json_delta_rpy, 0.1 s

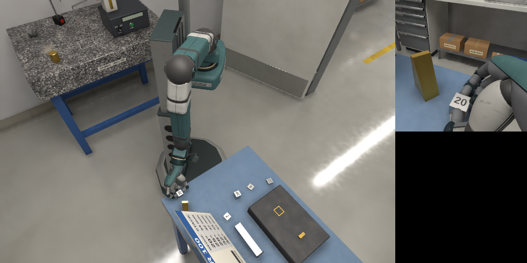R 49 -532 6, 43 -41 -80, -69 -73 0, 11, tips 17 27 106, 18 63 108, 6 43 74. Base. Camera 197 -965 1047, -10 60 -79, 99 17 0

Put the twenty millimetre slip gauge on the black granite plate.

{"arm": {"grip": 0.00}}
